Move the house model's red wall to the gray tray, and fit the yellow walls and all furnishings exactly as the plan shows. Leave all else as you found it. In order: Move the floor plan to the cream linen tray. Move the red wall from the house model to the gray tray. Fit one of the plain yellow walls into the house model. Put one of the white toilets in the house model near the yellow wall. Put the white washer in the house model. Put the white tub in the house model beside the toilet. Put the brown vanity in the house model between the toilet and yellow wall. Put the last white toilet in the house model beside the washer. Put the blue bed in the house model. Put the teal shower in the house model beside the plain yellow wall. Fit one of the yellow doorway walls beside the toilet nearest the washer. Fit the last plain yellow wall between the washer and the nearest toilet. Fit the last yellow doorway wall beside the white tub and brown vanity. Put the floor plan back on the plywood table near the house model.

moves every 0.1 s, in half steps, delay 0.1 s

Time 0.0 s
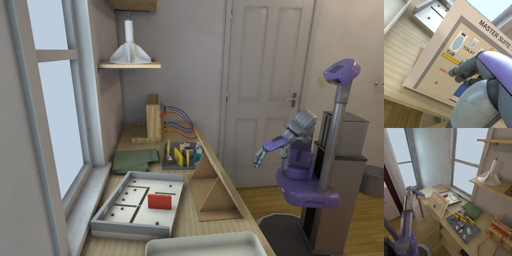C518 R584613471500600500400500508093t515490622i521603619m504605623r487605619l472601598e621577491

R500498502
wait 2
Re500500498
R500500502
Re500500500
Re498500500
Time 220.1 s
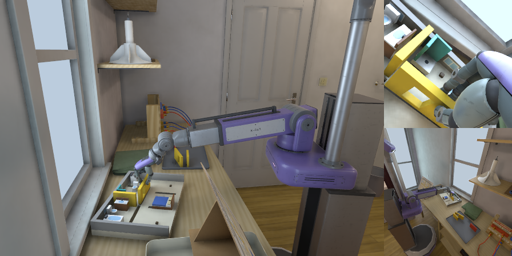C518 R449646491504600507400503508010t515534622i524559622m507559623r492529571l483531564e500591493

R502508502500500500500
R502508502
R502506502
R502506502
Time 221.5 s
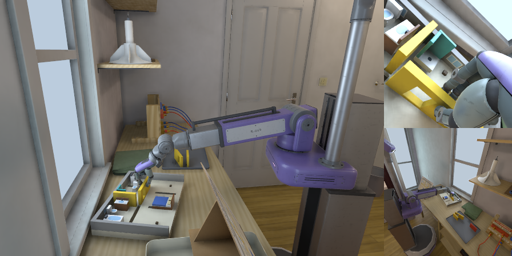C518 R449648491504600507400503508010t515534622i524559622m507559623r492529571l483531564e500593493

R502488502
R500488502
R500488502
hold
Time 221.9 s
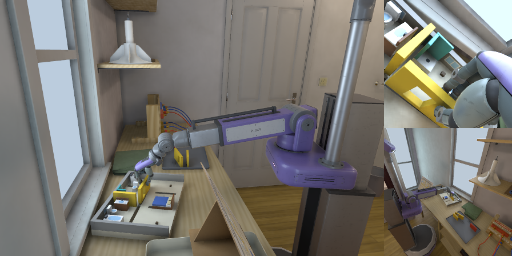C518 R449646492504600507400503508010t515534622i524559622m507559623r492529571l483531564e500591493

hold
hold
R502500498506500499500
R501502496510500500500
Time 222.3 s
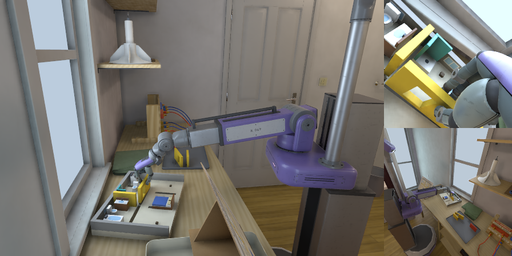C518 R449646491504600508400503508010t515534622i524559622m507559623r492529571l483531564e499591492

R502504498510500500500
R502506500
R502508500
R502508502
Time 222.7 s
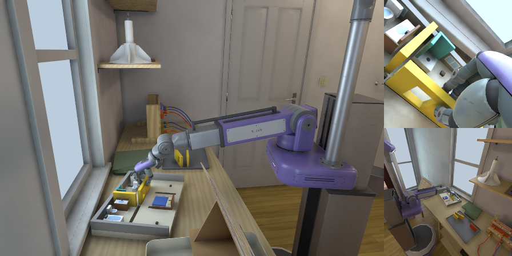C518 R449648491504599513400503509010t515534622i524559622m507559623r492529571l483531564e499592490

R502506502
R500506502
hold
R502502502
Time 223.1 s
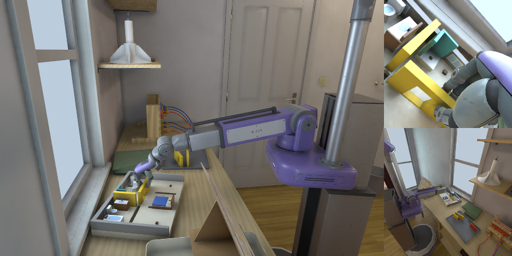C518 R449650491504599513400503508010t515534622i524559622m507559623r492529571l483531564e499594490

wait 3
Rt501503499i500499500m500499499r500500499
Rt501500500i500501500m500501500r500500499l500500499
Rt500499500r499500500l499500500
Rt500499500i500501500m500501500r499500500l500500501
Rt500499500i500501500m500501500r500500501l500500501
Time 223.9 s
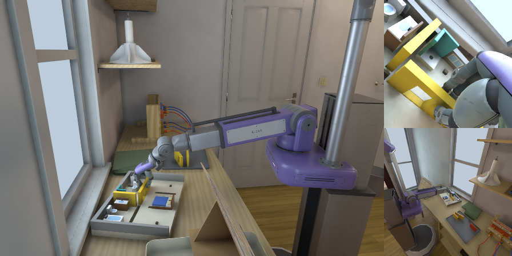C518 R449650491504599513400503508012t515533622i524560622m507560623r492529571l482531563e499594490

Rt500498500i500502500m500502500r501500500
Rt500495500i500505500m500505500
Rt500492500i500509501m500508500r500501503l500501502
Rt500494500i500508501l500500504
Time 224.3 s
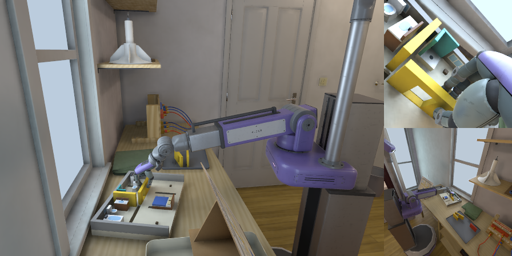C518 R449650491504599513400503508021t515529622i524565622m507565623r492529572l482531564e499594490

Rr499501505l500501506
Rr499501503
Ri499500500m499501500r499501502
Ri500499500l500501502
Ri500499500
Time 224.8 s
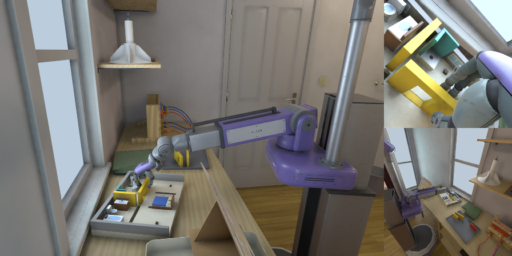C518 R449650491504599513400503508029t515525622i524569623m506569623r491531578l482532570e499594490

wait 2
R500480502
R500460502
R502448502
R502448502
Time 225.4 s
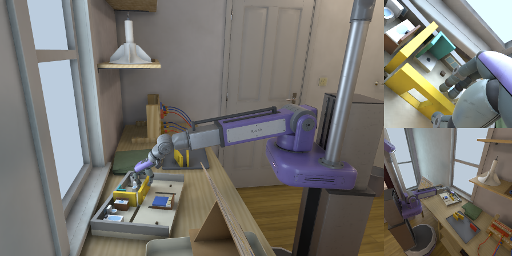C518 R449643491504599512400503508029t515525622i524569623m506569623r491531578l482532570e500589490

R502464502
hold
hold
R500498502
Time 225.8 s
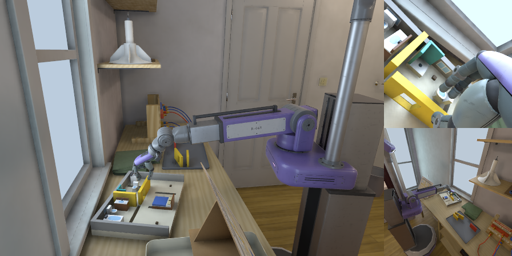C518 R449639491504599513400503508029t515525622i524569623m506569623r491531578l482532570e500585490

hold
R509496517498498500500t500503499i500497500m500497500
R523492543t500505499i500499500m500499500
R538490573498498500500t501510497i499497499m500496499r500499497l501500498
R545488592496498501500t500501500i500499500m500499500r500499500l500500501
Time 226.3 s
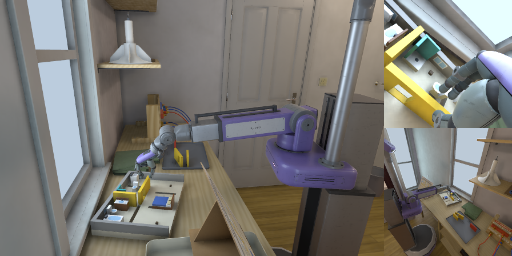C518 R453638499504599512400503507023t515530621i524567623m506567623r491531578l482532570e504584497

R551488601496496501500t500503500i500498500m500498500r500500499l501500500
R554488605496496501500t500506499i500496500m500496499r500499496l501500498
R554492605496496501500t499498500i500501500m501500500r500501500l500500501
R552494605496496501500t499496501i500501501r500500501
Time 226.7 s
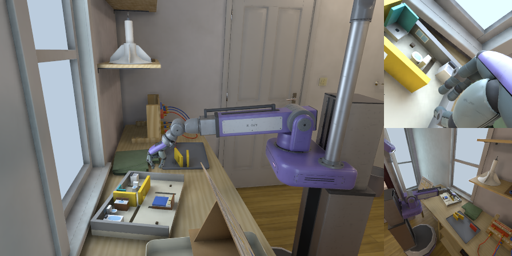C518 R463636519503600508400502504015t516535621i524564623m506564622r491531576l482532568e515583516

R552498605498496500500m500502501
R551500603498496500500t500497501
R553502603496496501500
R553504603496496501500i500501500
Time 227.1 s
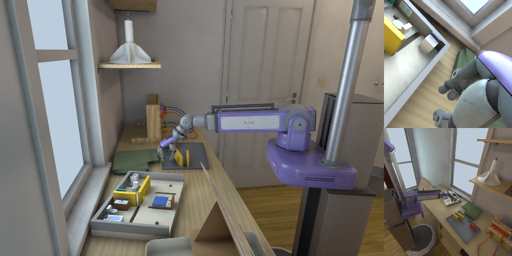C518 R474636541502600506400502501023t515529622i524566623m506566623r491531578l481532570e525583534

R554506605496496501500i500500499
R551510603496496501500
R551514603498496500500
R551516601498496500500
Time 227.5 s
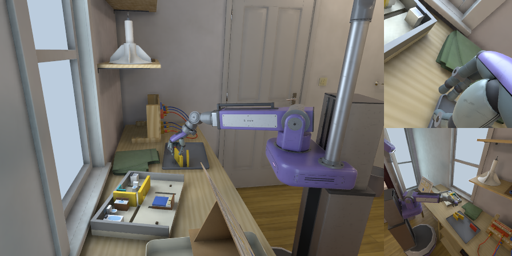C518 R485639564500600502400500497023t515529622i524566622m506566623r491531578l481532570e533585553

R551516601498496500500
R548516598498496500500
R544516584498496500500
R536514569
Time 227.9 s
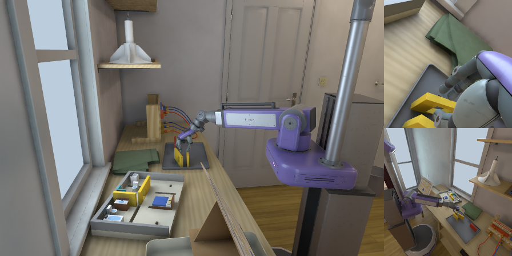C518 R494642582499600500400499495023t515529622i524566622m506566623r491531578l481532570e541588571

R524508545
R509502521
hold
hold
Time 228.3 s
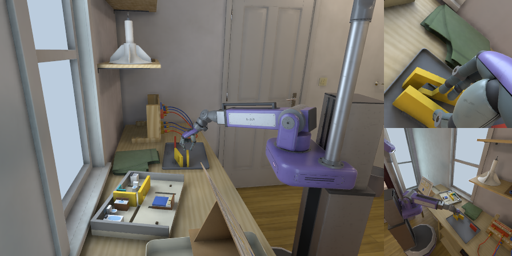C518 R497643588500600500400500494023t515529622i524566622m506566623r491531578l481532570e543589576

hold
hold
R502500498
R499500496
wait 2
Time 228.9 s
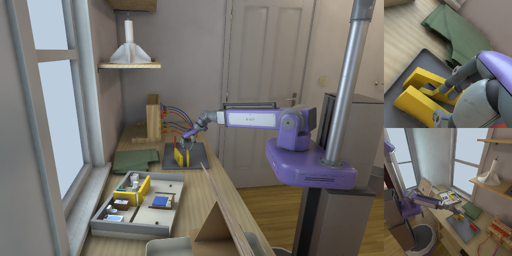C518 R497643587500600500400500494023t515529622i524566622m506566623r491531578l481532570e543589576

hold
R502520500498500500500
R502540500
R500544502
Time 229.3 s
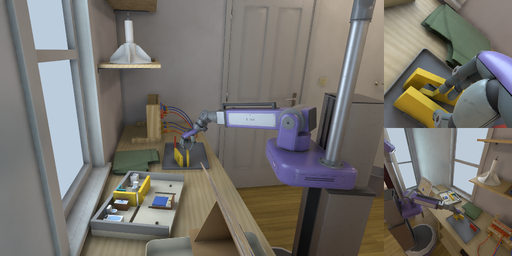C518 R497646587500600500400500494023t515529622i524566622m506566623r491531578l481532570e543592576

R500534502
R502518500
R502506500
hold
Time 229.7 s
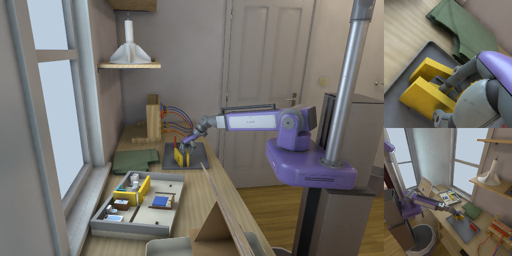C518 R497652587500600500400500494023t515529622i524566622m506566623r491531578l481532570e542596576

hold
Rt500504500m500497500
Rt500505500i500498501m500495500
Rt500505500m500495500
Rt500505500i500497500m500495500
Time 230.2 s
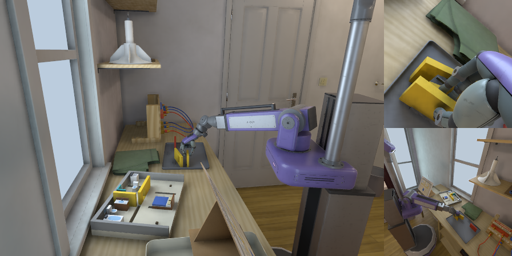C518 R497652587500600500400500494016t515533622i524565623m506562623r491531578l481532570e542596576

Rt500504500i500494499m500495500
Rt500504500i500494499m500495500
Rt500499500m500500499
hold
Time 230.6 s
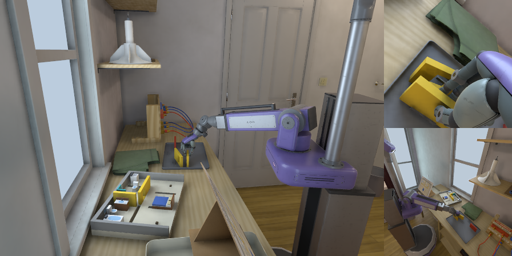C518 R497652587500600500400500494011t515534623i524560622m506560623r491531578l481532570e542596576

Rt500506498i500502500m500496498r500500499
Rt501508497i500502500m500495499r500499496l501500497
Rt501507498
Ri499499500r500499496l502499496
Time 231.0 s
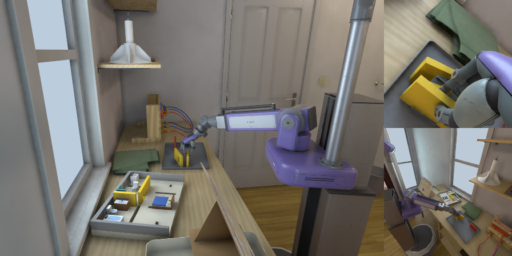C518 R497652587500600500400500494010t515536622i524562622m506559623r491531576l482532568e542596576

Rt500505499r500499496l501500497
Rr500499496l501500497
hold
R500496500
R500480500m500495498r500500497
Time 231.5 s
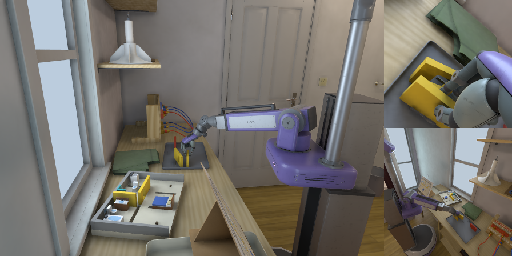C518 R497652587500600500400500494010t515535622i523561623m506559623r492530572l482531564e542596576

R500460500
R502432500
R502412500
R502410500
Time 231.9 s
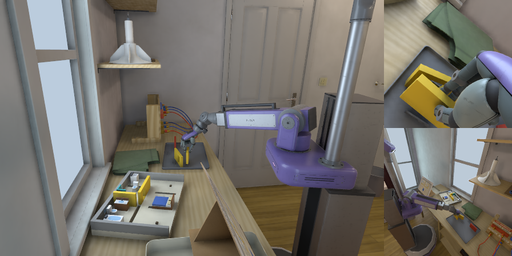C518 R497642587500600500400500494010t516535622i523561623m507559623r492530571l482531563e543586576

R500424500
R500454500
hold
hold
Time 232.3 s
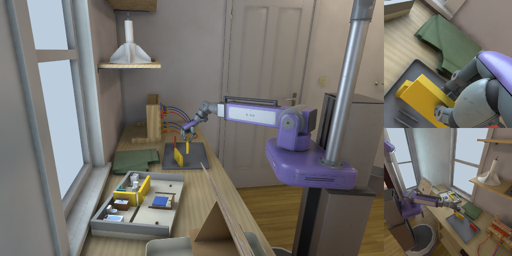C518 R497629587500600500400500495010t516535622i523561623m507559623r492530571l482531563e543578576

hold
hold
R484494476500510500500
R466488453500520500500
R451482437500530500500
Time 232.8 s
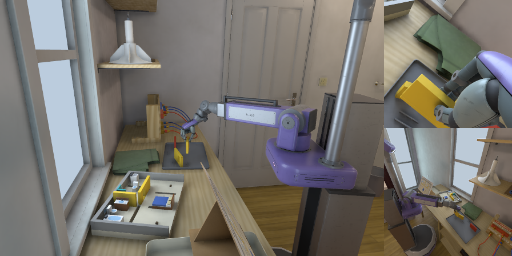C518 R495629584500600499400500499010t516535622i523561623m507559623r492530571l482531563e541577571

R449482435500536500500
R449484435500538502500
R451486435500538502500
R454486439500538502500
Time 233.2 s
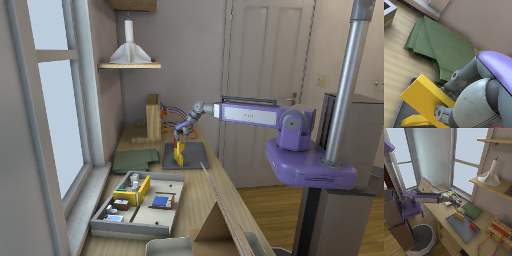C518 R484626571500600500403500524010t516535622i523561623m507559623r492530571l482531563e533574554

R454488441500538502500
R456490442500538502500
R458490444500536500500
R459492446500538500500
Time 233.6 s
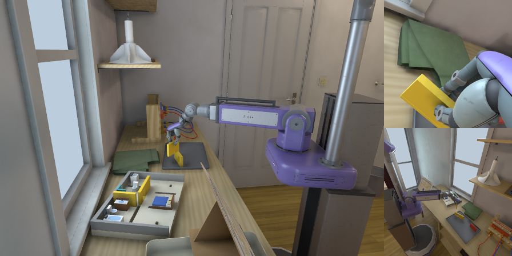C518 R475624559499600500413499549010t516535622i523561623m507559623r492530571l482531563e523573538

R457494446500538502500
R457496446500538502500
R459496446498538500500
R459496446498538500500
